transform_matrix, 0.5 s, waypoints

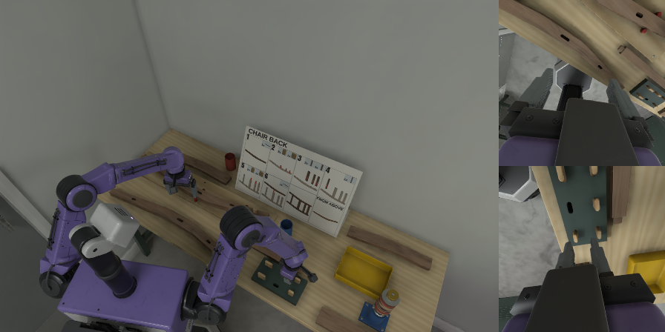R 285 -471 137, 1 1 -100, 93 -36 1, 30. L 506 -2 293, 0 0 -100, 0 -100 0, 94. Base. Camera -237 -437 1381, 64 13 -76, 17 -99 -3
right matrix: 0.363 0.932 0.012 0.285 0.932 -0.363 0.006 -0.471 0.010 0.009 -1.000 0.137; gripper: 0.030
left matrix: 1.000 0.000 0.000 0.506 0.000 -1.000 -0.001 -0.002 0.000 0.001 -1.000 0.293; gripper: 0.094
base: 0.000 0.000 0.000

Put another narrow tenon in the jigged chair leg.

right matrix: 0.373 0.928 -0.004 0.261 0.928 -0.373 -0.001 -0.484 -0.002 -0.003 -1.000 0.084
left matrix: 1.000 0.000 0.000 0.506 0.000 -1.000 0.000 -0.002 0.000 0.000 -1.000 0.293
